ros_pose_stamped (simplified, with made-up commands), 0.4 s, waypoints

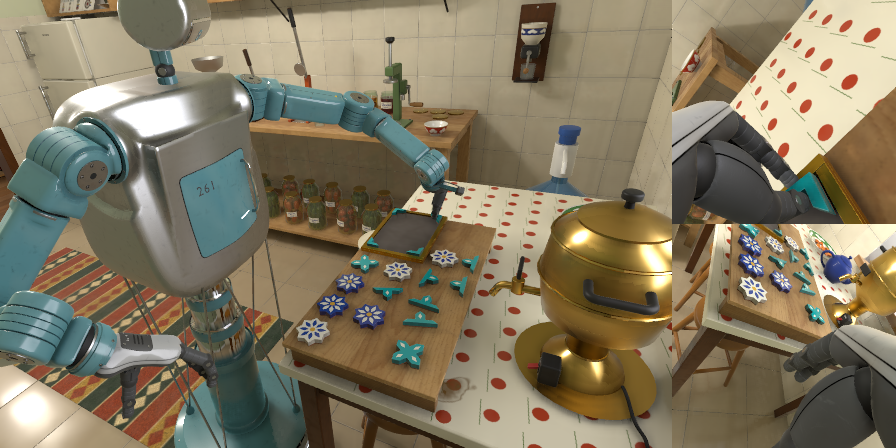R 307 -369 196, 0 0 -100, 57 82 0, 96, tips 15 -12 123, 21 106 124, 4 106 125. L 493 490 100, -12 2 -99, 0 -100 -2, 0, tips 15 -36 125, 16 -57 126, 6 -44 67. Base. Camera 750 -607 694, -42 77 -48, 89 45 -8
right_pose: {position: {x: 0.3074, y: -0.3691, z: 0.1956}, orientation: {x: 0.300, y: 0.954, z: -0.001, w: 0.001}}
right_gripper: {position: 0.0960}
right_thumb: {thumb_x: 0.0151, thumb_y: -0.0121, thumb_z: 0.1231}
right_index: {index_x: 0.0212, index_y: 0.1057, index_z: 0.1242}
right_middle: {middle_x: 0.0041, middle_y: 0.1063, middle_z: 0.1253}
left_pose: {position: {x: 0.4925, y: 0.4902, z: 0.1003}, orientation: {x: -0.998, y: -0.003, z: 0.058, w: 0.012}}
left_gripper: {position: 0.0000}
left_thumb: {thumb_x: 0.0152, thumb_y: -0.0365, thumb_z: 0.1245}
left_index: {index_x: 0.0159, index_y: -0.0574, index_z: 0.1255}
left_middle: {middle_x: 0.0062, middle_y: -0.0439, middle_z: 0.0674}
base: {forward: 0.0000, left: 0.0000, turn_left: 0.000}

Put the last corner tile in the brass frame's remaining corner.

right_thumb: {thumb_x: 0.0150, thumb_y: -0.0120, thumb_z: 0.1231}
right_index: {index_x: 0.0212, index_y: 0.1056, index_z: 0.1243}
left_pose: {position: {x: 0.4951, y: 0.4924, z: 0.0998}, orientation: {x: -0.998, y: -0.003, z: 0.058, w: 0.012}}
left_gripper: {position: 0.0001}
left_thumb: {thumb_x: 0.0159, thumb_y: -0.0430, thumb_z: 0.1227}
left_index: {index_x: 0.0166, index_y: -0.0522, index_z: 0.1243}
left_middle: {middle_x: 0.0061, middle_y: -0.0438, middle_z: 0.0671}
base: {forward: 0.0001, left: 0.0000, turn_left: 0.000}
